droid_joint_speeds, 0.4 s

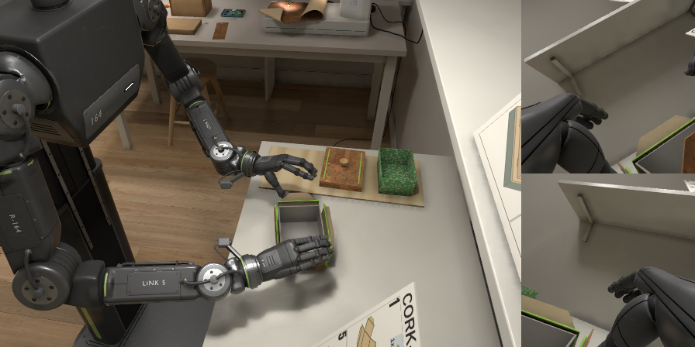R joints 4 18 -24 88 -44 15 82, 535 -55 902, 53 65 -54, 64 10 76, 81, tips 12 -11 103, 17 88 105, 3 90 105, -11 90 102, -23 88 86. L joints -3 33 -45 106 -84 -44 117, 471 123 903, 81 -18 -56, -58 -8 -81, 81, tips 13 11 103, 17 -88 105, 4 -90 105, -10 -90 102, -23 -86 87. Torso joints 809. Base. Camera 632 -608 1602, -25 71 -66, 95 30 -3

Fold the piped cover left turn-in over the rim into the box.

[0.24, 0.10, -0.19, -0.11, -0.03, -0.01, 0.08, 0.00, 0.000, 0.000, 0.000, 0.000, 0.000, 0.000, 0.000, 0.000, 0.000, 0.000, 0.000, 0.000, 0.000, 0.000, 0.000, 0.09, 0.05, 0.06, 0.04, 0.28, 0.13, -0.19, 0.00, 0.000, 0.000, 0.000, 0.000, 0.000, 0.000, 0.000, 0.000, 0.000, 0.000, 0.000, 0.000, 0.000, 0.000, 0.000, 0.000, 0.000, 0.000, 0.000]
